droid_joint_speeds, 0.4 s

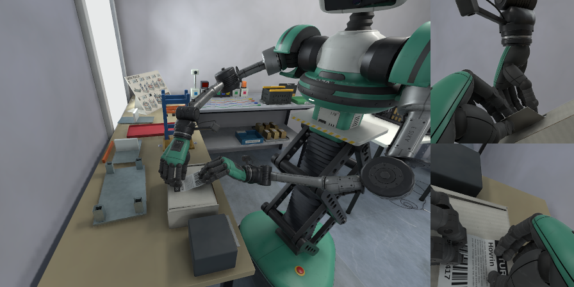R joints 63 36 -74 78 72 -43 -9, 581 -95 87, 2 2 -100, 69 72 3, 22, tips 15 28 124, 21 64 125, 4 65 125, -13 66 121, -28 69 109. L joints 36 16 -86 78 -81 -66 125, 510 -70 100, 88 -25 -40, -40 5 -92, 1, tips 15 -38 124, 21 -54 125, 5 -54 126, -12 -51 121, -28 -51 110. Torso joints 286. Base. Camera 735 396 501, -44 -77 -47, -88 48 4

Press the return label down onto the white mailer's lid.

[0.00, 0.00, 0.00, 0.00, 0.00, 0.00, 0.00, 0.80, 0.000, 0.000, 0.000, 0.000, 0.000, 0.000, 0.000, 0.000, 0.000, 0.000, 0.000, 0.000, 0.000, 0.000, 0.000, 0.00, 0.00, 0.00, 0.00, 0.00, 0.00, 0.00, 0.84, -0.001, 0.015, -0.003, 0.000, -0.014, 0.000, 0.000, -0.017, 0.000, 0.000, -0.019, 0.000, 0.000, -0.024, 0.000, 0.000, 0.000, 0.000, 0.000]
